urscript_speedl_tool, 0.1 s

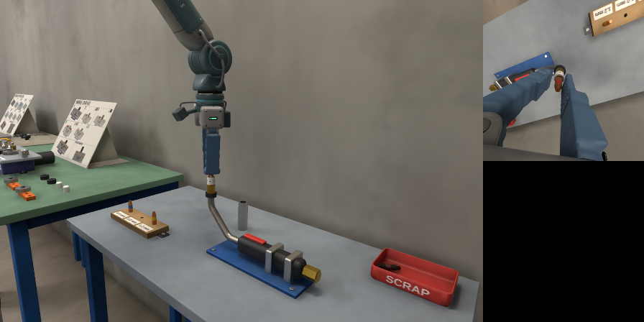R -69 183 705, 1 100 0, -20 0 98, 21. Camera 369, 1 22 97, 100 -2 0

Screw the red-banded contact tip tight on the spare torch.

speedl(in_tool([0.018, -0.008, 0.001, -0.01, -0.02, -2.32]), a=5)
rq_move(195)
